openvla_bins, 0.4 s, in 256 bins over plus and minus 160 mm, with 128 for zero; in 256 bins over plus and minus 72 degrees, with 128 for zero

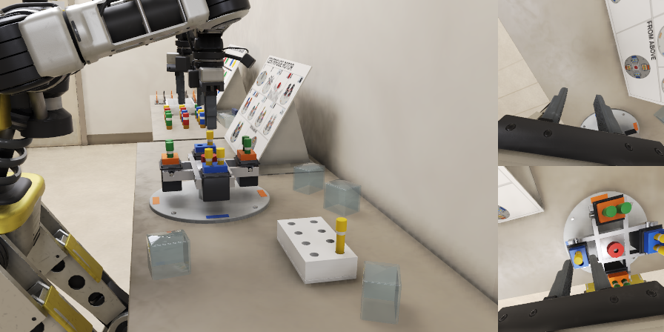R -84 -96 1092, 0 96 28, 20 27 -94, 29. L -151 -171 1292, 0 96 27, 91 11 -39, 46. Base. Camera 367, 0 -96 -28

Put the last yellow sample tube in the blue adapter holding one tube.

163 145 67 128 128 128 68 128 128 128 128 128 128 106 128 128 128
